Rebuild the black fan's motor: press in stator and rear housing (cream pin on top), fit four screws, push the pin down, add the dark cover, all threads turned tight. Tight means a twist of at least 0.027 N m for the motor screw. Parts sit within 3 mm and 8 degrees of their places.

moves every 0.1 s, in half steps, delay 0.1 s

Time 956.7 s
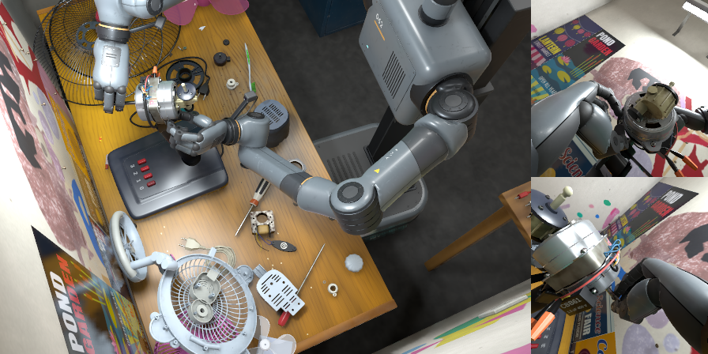C568 R432747389478595479502479402001t516538622i524554624m506555624r486543556e504733477 L459757382407475525514540590004t517468608i525439609m506456575r487460567e558748333

hold
hold
hold
L502498501
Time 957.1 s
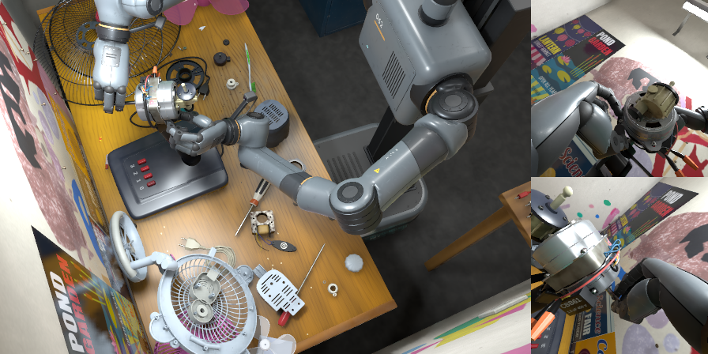C568 R432747389478595479502479402001t516538622i524554624m506555624r486543556e504733477 L459757383407475525514540590004t517468608i525439609m506456575r487460567e558748333

hold
hold
L499496497471504498500t500496500i499505500
L499494495447506498500
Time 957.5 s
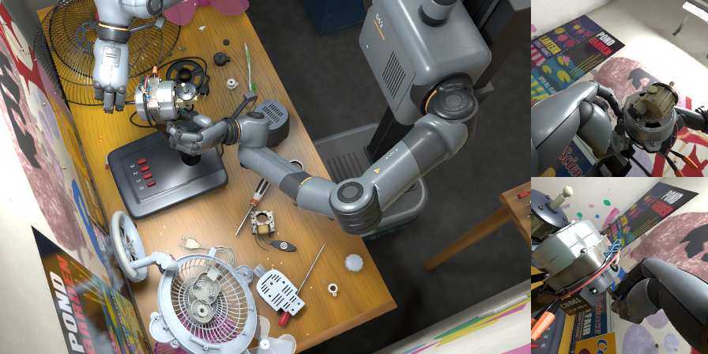C568 R432747389478595479502479402001t516538622i524554624m506555624r486543556e504733477 L459757383407476526514542589004t517468608i525439609m506456575r487460567e558746332

L498496492459504498500i499505500
L498498499484502500500t500501499i500499500
Lt501496497i500503498m500500499r500500499
R502498501 Lt502489494i499509494m500500497r500500497
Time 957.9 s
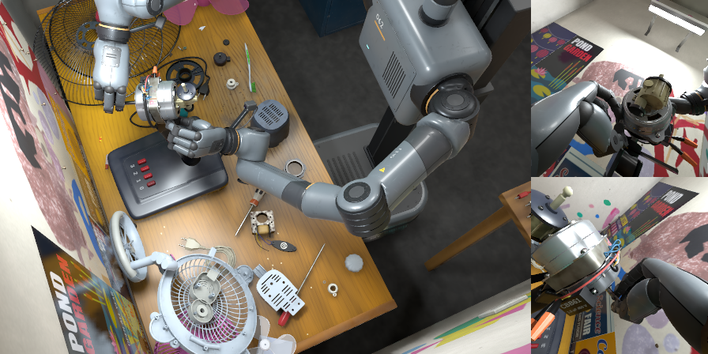C568 R432747389478595479502479402001t516538622i524554624m506555624r486543556e504733477 L459756382407483534516562576000t517465608i525444608m506456575r487460567e560742330

L500498500t503482490i499515490
L501498498503500499500t503485492i499513492m500500497r500500497
L502498501518498501500t503487494i499511494m500500497r500500497
L502500501534496502500t502491497i499507497m500500497r500500497
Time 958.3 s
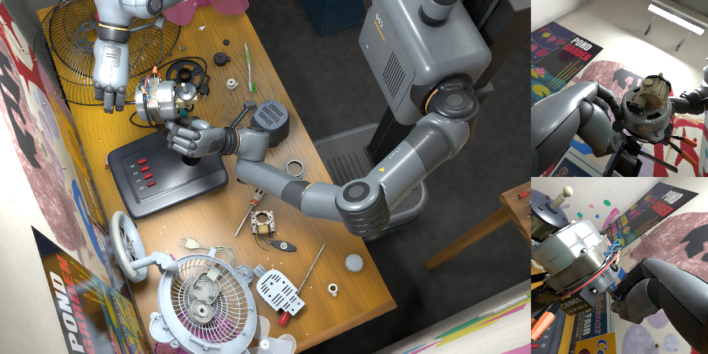C568 R432747389478595479502479402001t516538622i524554624m506555624r486543556e504733477 L459756382407483534517561578000t517462606i525447607m506456571r487460563e559743331

L501500503541496502500t502493497i499505497m500500497r500500497
L501500503541494502500m500500497r500500497e485524517
L500500504541494502500t503491496i499507496m500500497
L500500504538494502500t504489494i500509494m500500497r500499498
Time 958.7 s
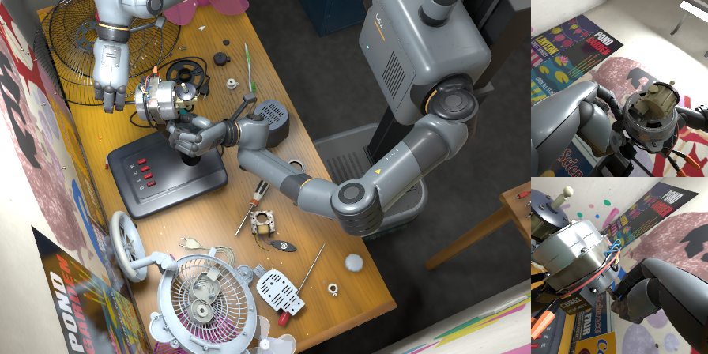C568 R432747389478595479502479402001t516538622i524554624m506555624r486543556e504734477 L459757382406474523513535593000t516462606i524447607m506456567r487460559e557749334

L501500503525496501500t504487493i499511493m500500497r500499498
Li499510493
Lt504491496i500507496m500499498r500499498
Lt504494497i500506497
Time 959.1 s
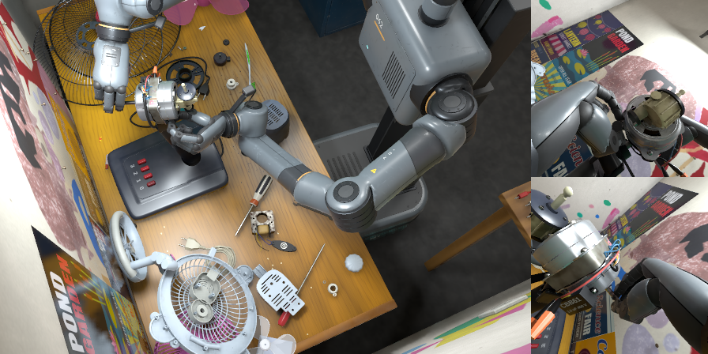C568 R432747389478595479502479402001t516538622i524554624m506555624r486543556e504733477 L459757382406470517511521597000t516461606i524447607m506456564r487459557e556752335

Lt503495498i500504498r500499500
Lt501498499i500502499m500501501r500500501
Lt499500500i500499500r500501501
Lt499501500
